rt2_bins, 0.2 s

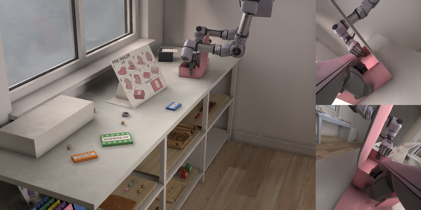R 370 -147 814, -16 15 -98, 7 99 14, 1, tips 15 41 123, 21 58 124, 5 57 125, -12 56 122, -30 54 109. L 394 81 821, 2 -20 -98, 6 98 -20, 9, tips 15 -33 124, 21 -56 124, 5 -58 124, -12 -45 57, -28 -40 51. Base. Camera -43 2796 1793, 22 -89 -41, -97 -24 1

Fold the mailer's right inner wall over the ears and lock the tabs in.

0 128 128 129 128 128 128 240 128 124 128 129 131 128 128 131 128 128 131 128 127 131 128 128 128 128 128 128 128 237 128 128 128 128 128 128 128 128 128 128 128 128 128 128 128 128 128 128
